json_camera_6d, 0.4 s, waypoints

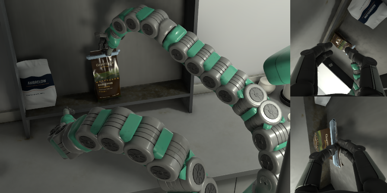R -181 -205 1891, -43 37 82, -21 -93 31, 0, tips 0 -7 146, 12 5 148, -12 5 148. L -263 82 1663, 2 -23 97, -57 -80 -18, 30, tips 0 24 145, 12 -23 147, -12 -22 146. Camera 1312, -1 -82 -58
{"right": {"position": [-0.181, -0.205, 1.891], "rotation": [-0.878, 0.041, -0.477, -0.212, -0.927, 0.311], "gripper": 0.000, "thumb": [0.000, -0.007, 0.146], "index": [0.012, 0.005, 0.148], "middle": [-0.012, 0.005, 0.148]}, "left": {"position": [-0.263, 0.082, 1.663], "rotation": [-0.822, 0.550, 0.149, -0.569, -0.802, -0.182], "gripper": 0.030, "thumb": [0.000, 0.024, 0.145], "index": [0.012, -0.023, 0.147], "middle": [-0.012, -0.022, 0.146]}}

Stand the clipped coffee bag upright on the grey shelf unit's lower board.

{"right": {"position": [-0.183, -0.212, 1.914], "rotation": [-0.879, 0.037, -0.476, -0.205, -0.930, 0.305], "gripper": 0.000, "thumb": [0.000, 0.019, 0.130], "index": [0.012, -0.019, 0.135], "middle": [-0.012, -0.018, 0.135]}, "left": {"position": [-0.263, 0.082, 1.663], "rotation": [-0.822, 0.549, 0.149, -0.569, -0.802, -0.182], "gripper": 0.030, "thumb": [0.000, 0.025, 0.145], "index": [0.012, -0.024, 0.147], "middle": [-0.012, -0.022, 0.146]}}
